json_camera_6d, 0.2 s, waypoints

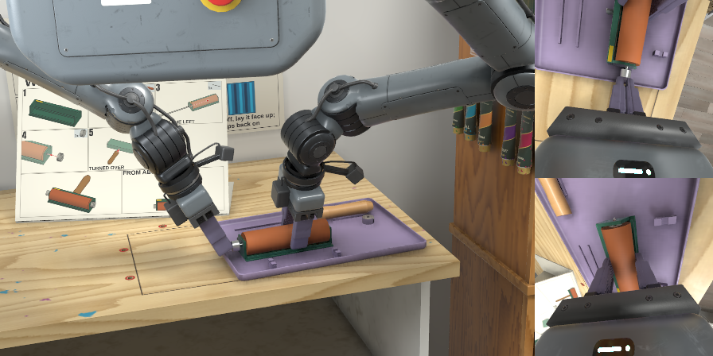R 47 93 1455, -8 75 65, 31 64 -70, 40. L -78 113 1422, 45 79 42, 31 30 -90, 5. Base. Camera 1444, -4 -94 -33
{"right": {"position": [0.047, 0.093, 1.455], "rotation": [0.949, -0.143, 0.282, 0.306, 0.644, -0.701], "gripper": 0.040}, "left": {"position": [-0.078, 0.113, 1.422], "rotation": [0.836, -0.539, 0.107, 0.309, 0.299, -0.903], "gripper": 0.005}, "base": [0.000, 0.000, 0.000]}

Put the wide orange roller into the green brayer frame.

{"right": {"position": [0.047, 0.093, 1.455], "rotation": [0.949, -0.141, 0.283, 0.305, 0.645, -0.700], "gripper": 0.034}, "left": {"position": [-0.071, 0.112, 1.424], "rotation": [0.836, -0.538, 0.106, 0.309, 0.301, -0.902], "gripper": 0.007}, "base": [0.000, 0.000, 0.000]}
